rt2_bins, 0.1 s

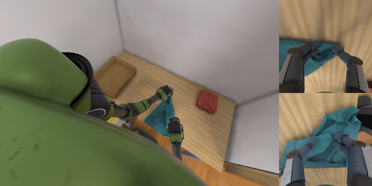R 342 -117 45, 0 5 -100, -99 14 1, 41, tips 0 -30 145, 12 29 146, -12 28 146. L 567 24 37, -1 -5 -100, 98 -20 0, 34, tips 0 26 146, 12 -25 147, -12 -25 147. Base. Camera 85 34 924, 38 25 -89, 55 -84 0

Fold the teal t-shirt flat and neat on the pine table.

0 128 128 125 128 128 128 170 128 128 128 128 128 128 128 128 128 128 127 125 128 129 126 186 128 128 128 128 128 128 128 128 128 128 128 128
